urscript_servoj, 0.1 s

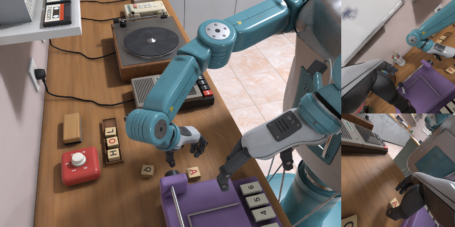R joints 101 -12 -104 37 -63 112 31, 504 -13 66, 1 -1 -100, -94 -34 0, 54, tips 15 12 125, 21 81 125, 4 81 125. L joints 124 57 -77 136 83 -96 77, 439 200 276, 0 0 -100, -100 0 0, 96, tips 15 12 123, 21 -106 124, 4 -106 125. Torso joints 191. Camera 642 449 704, -16 -69 -70, -97 24 -1
servoj([1.7608, -0.2154, -1.8216, 0.6394, -1.0965, 1.9576, 0.5377]) # right
rq_move(111) # right
set_thumb([0.015, 0.012, 0.125]) # right
set_index([0.021, 0.081, 0.125]) # right
set_middle([0.004, 0.081, 0.125]) # right
servoj([2.1614, 0.9987, -1.3413, 2.3690, 1.4465, -1.6704, 1.3467]) # left
rq_move(0) # left
set_thumb([0.015, 0.012, 0.123]) # left
set_index([0.021, -0.106, 0.124]) # left
set_middle([0.004, -0.106, 0.125]) # left
set_torso([0.191])

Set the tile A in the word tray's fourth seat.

servoj([1.7427, -0.1097, -1.7629, 0.8174, -1.0121, 1.8175, 0.8699]) # right
set_index([0.021, 0.082, 0.125]) # right
